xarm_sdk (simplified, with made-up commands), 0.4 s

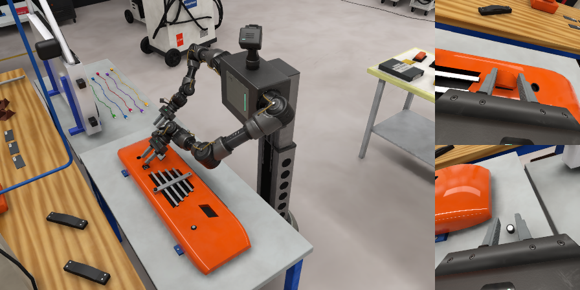R 429 -488 50, 83 11 -54, 13 -99 0, 32. L 600 -138 118, 84 7 -55, 9 -100 0, 43. Base. Camera 851 1315 1344, -32 -71 -63, -89 45 -4
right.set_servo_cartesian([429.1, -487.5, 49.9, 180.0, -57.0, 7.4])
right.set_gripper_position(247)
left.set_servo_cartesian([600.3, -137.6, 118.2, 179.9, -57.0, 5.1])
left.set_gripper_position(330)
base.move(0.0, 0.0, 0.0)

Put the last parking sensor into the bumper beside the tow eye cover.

right.set_servo_cartesian([429.2, -487.3, 47.6, 179.9, -57.0, 7.5])
left.set_servo_cartesian([605.9, -138.7, 101.0, 179.9, -57.0, 7.0])
left.set_gripper_position(256)
